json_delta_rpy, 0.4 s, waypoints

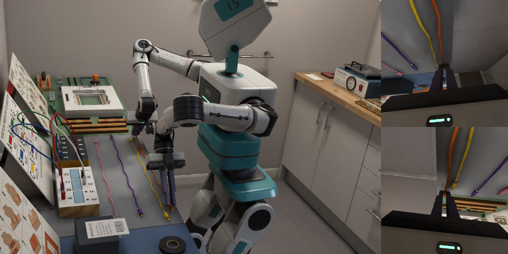R 336 -328 32, -1 -66 -75, 100 -4 2, 11. L 344 240 28, 1 67 -74, -100 -1 -3, 10. Base. Camera 768 1420 840, -34 -86 -39, -94 33 10

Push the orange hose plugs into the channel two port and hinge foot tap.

{"right": {"position": {"x": 45.4, "y": 21.1, "z": 65.6}, "rotation": {"roll": 20.9, "pitch": -8.1, "yaw": -12.1}, "grip": 0.00}, "left": {"position": {"x": 25.7, "y": 1.2, "z": 61.8}, "rotation": {"roll": -20.7, "pitch": -10.0, "yaw": 15.3}, "grip": 0.00}, "base": {"forward": -0.2, "left": 0.0, "turn_left": 0.0}}
